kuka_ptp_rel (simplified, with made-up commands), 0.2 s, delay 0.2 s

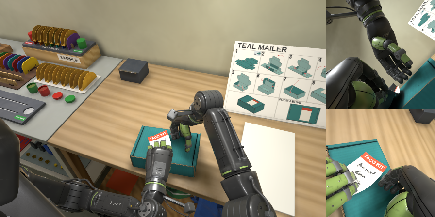R joints 66 11 -56 76 73 -88 -7, 497 20 944, -28 -12 -95, 41 89 -23, 64, tips 15 8 124, 20 86 125, 4 87 125, -13 87 122, -27 88 109. L joints 21 2 -68 106 -77 -103 54, 436 46 947, 65 54 -54, -58 -12 -81, 0, tips 16 -44 123, 21 -53 125, 4 -51 125, -12 -48 120, -27 -49 109. Torso joints 422. Base. Camera 97 -259 1580, 55 47 -69, 60 -80 -7

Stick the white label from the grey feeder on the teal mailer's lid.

R: PTP_REL {A1 -0.60, A2 0.56, A3 0.04, A4 -0.04, A5 -0.07, A6 0.36, A7 -0.75}
R: GRIP(63.2)
L: PTP_REL {A1 0.03, A2 -0.04, A3 0.02, A4 -0.09, A5 0.03, A6 0.02, A7 0.02}
